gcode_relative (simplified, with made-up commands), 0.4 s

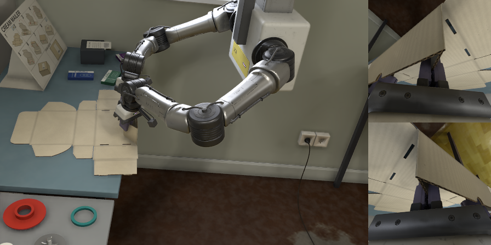R 531 22 57, 18 19 -97, -73 69 -1, 2. L 540 157 58, 16 -20 -97, 79 61 1, 2. Base. Camera 642 1431 965, -20 -80 -57, -98 18 10

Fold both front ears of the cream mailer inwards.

T1 G91 G1 X2.3 Y-9.0 Z0.1 A0.0 B0.1 C-14.5 S3.5
T2 G91 G1 X6.8 Y14.3 Z0.0 A0.0 B0.1 C12.6 S3.4
